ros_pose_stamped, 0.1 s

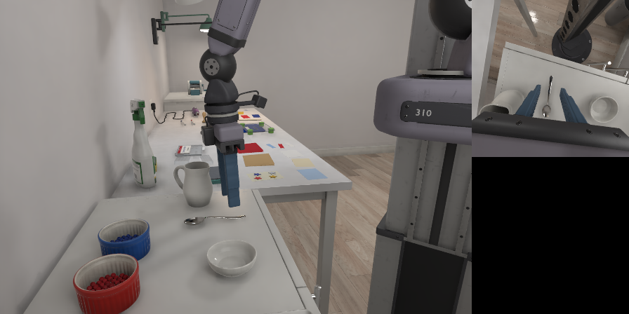R 141 -371 60, -5 3 -100, 60 80 -1, 51. Camera 627 27 338, -75 -59 -29, -61 79 -2
pose: {position: {x: 0.1411, y: -0.3712, z: 0.0596}, orientation: {x: -0.319, y: -0.947, z: -0.007, w: 0.031}}
gripper: {position: 0.0507}

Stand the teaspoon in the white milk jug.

pose: {position: {x: 0.1335, y: -0.3655, z: 0.0326}, orientation: {x: -0.323, y: -0.946, z: -0.004, w: 0.019}}
gripper: {position: 0.0278}
